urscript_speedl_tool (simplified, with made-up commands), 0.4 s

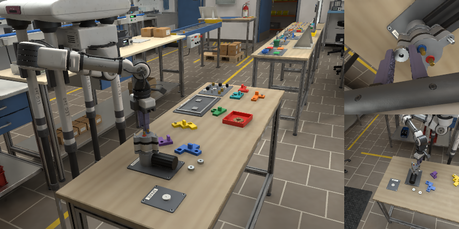R -127 481 1049, -1 100 0, 59 1 -81, 24. Base. Camera 628, -1 39 92, 100 4 0

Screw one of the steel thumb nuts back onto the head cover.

speedl(in_tool([-0.001, 0.001, 0.000, 0.01, -0.02, -0.52]), a=5)
rq_move(166)
set_base([0.000, 0.000, 0.000])
